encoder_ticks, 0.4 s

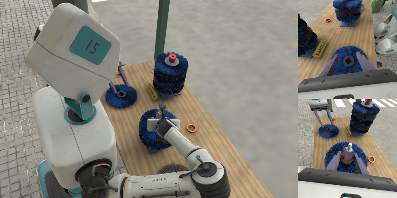R joints 120 30 -125 126 -118 22 52, 414 44 171, 30 64 -71, 91 -42 0, 50. L joints 12 99 -42 95 -31 60 -103, 365 396 75, 18 -68 -71, -97 -26 0, 75. Torso joints 325. Base. Camera 15 -522 1078, 34 58 -74, 89 -45 6
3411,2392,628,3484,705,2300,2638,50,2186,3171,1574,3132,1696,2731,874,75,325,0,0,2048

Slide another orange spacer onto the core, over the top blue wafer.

3403,2392,631,3483,697,2304,2640,72,2186,3171,1574,3132,1696,2731,874,75,325,0,0,2048
